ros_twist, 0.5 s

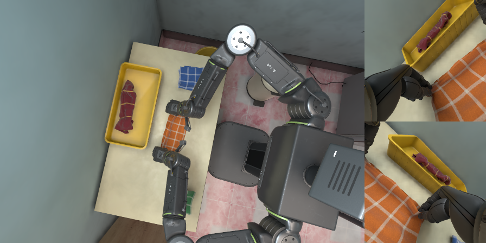R 513 -108 35, -7 0 -100, 100 1 -7, 0, tips 12 33 105, 18 41 105, 4 42 106, -11 38 102, -23 40 92. L 515 81 35, -7 0 -100, -100 -1 7, 0, tips 13 -37 105, 19 -44 106, 6 -42 105, -10 -38 102, -23 -40 92. Base. Camera 443 -5 995, 2 -7 -100, -96 -27 0

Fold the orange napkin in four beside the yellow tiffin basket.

right_twist: {linear: {x: -0.017, y: -0.001, z: 0.023}, angular: {x: 0.01, y: -0.03, z: -0.02}}
right_gripper: {position: 0.000}
right_thumb: {thumb_x: 0.000, thumb_y: 0.000, thumb_z: 0.000}
right_index: {index_x: 0.000, index_y: 0.000, index_z: 0.000}
right_middle: {middle_x: 0.000, middle_y: 0.000, middle_z: 0.000}
right_ring: {ring_x: 0.000, ring_y: 0.000, ring_z: 0.000}
right_little: {little_x: 0.000, little_y: 0.000, little_z: 0.000}
left_twist: {linear: {x: -0.019, y: 0.000, z: 0.021}, angular: {x: 0.01, y: -0.03, z: 0.00}}
left_gripper: {position: 0.000}
left_thumb: {thumb_x: 0.000, thumb_y: 0.000, thumb_z: 0.000}
left_index: {index_x: 0.000, index_y: 0.000, index_z: 0.000}
left_middle: {middle_x: 0.000, middle_y: 0.000, middle_z: 0.000}
left_ring: {ring_x: 0.000, ring_y: 0.000, ring_z: 0.000}
left_little: {little_x: 0.000, little_y: 0.000, little_z: 0.000}
cmd_vel: {linear: {x: 0.000, y: 0.000}, angular: {z: 0.000}}
